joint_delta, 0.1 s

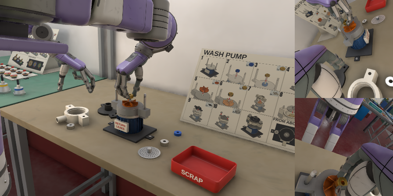R joints 92 1 -94 36 118 -100 -124, 469 2 137, 0 1 -100, -94 34 0, 15, tips 15 31 124, 24 60 125, 6 62 125, -10 43 56. L joints 100 69 -113 110 94 -32 -21, 419 222 122, 0 1 -100, -58 82 0, 96, tips 15 10 123, 23 -104 125, 6 -104 125, -10 -40 66. Torso joints 521. Base. Camera -167 -525 416, 77 55 -33, 59 -81 3

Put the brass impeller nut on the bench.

R505504503509499495509485t501517494i498491497m500491496r500500500 L500500500500499500501500t500500500i500500500m500500500r500500500
